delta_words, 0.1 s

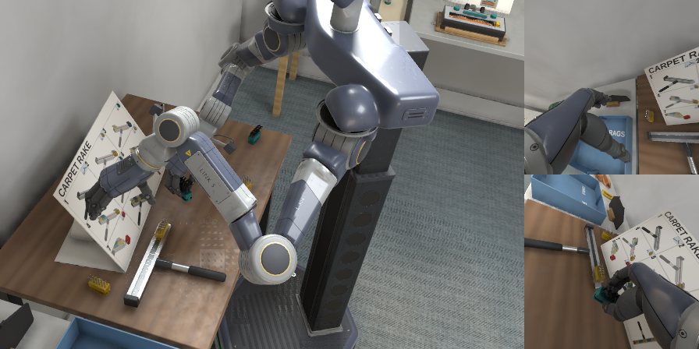R -109 1121 1085, 1 100 0, -75 0 -66, 17, tips 15 30 124, 23 62 125, 6 62 125, -10 42 56, -22 42 51. L -206 878 796, 0 100 0, 97 0 24, 96, tips 15 12 123, 21 -106 124, 4 -106 125, -13 -107 122, -28 -104 102. Base. Camera 1238, 7 69 72, 100 -10 0

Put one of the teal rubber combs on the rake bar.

R left 6 down 3 near 1 cw 9 close 15t500513496i499494498m499493498r500500500l500500500 L right 0 tipaway 0 B500500500
